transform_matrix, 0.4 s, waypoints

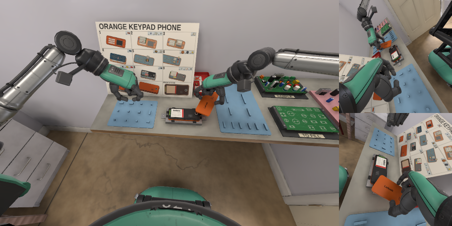R 483 -118 57, -4 -5 -100, 41 91 -6, 32, tips 15 14 111, 15 79 112, 6 45 63, -10 43 56, -22 41 51. L 426 178 99, 1 0 -100, -8 100 0, 5, tips 18 -33 107, 18 -62 108, 6 -43 74, -10 -40 66, -21 -39 59. Base. Head 5 46. Camera 133 7 433, 60 6 -80, 8 -100 -1
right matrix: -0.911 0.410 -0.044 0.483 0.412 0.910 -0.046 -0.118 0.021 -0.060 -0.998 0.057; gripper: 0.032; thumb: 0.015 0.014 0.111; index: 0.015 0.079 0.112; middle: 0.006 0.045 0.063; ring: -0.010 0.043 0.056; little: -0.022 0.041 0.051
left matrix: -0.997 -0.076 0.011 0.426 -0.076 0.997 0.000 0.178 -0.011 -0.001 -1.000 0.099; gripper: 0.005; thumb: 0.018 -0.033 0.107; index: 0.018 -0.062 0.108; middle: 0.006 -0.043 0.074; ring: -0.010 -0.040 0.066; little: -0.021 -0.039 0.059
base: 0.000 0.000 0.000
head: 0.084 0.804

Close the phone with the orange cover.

right matrix: -0.652 0.756 -0.059 0.467 0.757 0.653 0.007 -0.085 0.044 -0.040 -0.998 0.056; gripper: 0.017; thumb: 0.015 0.018 0.111; index: 0.016 0.075 0.111
left matrix: -0.997 -0.077 0.012 0.426 -0.077 0.997 0.000 0.178 -0.011 -0.001 -1.000 0.099; thumb: 0.018 -0.032 0.107; index: 0.018 -0.061 0.108; little: -0.022 -0.039 0.059
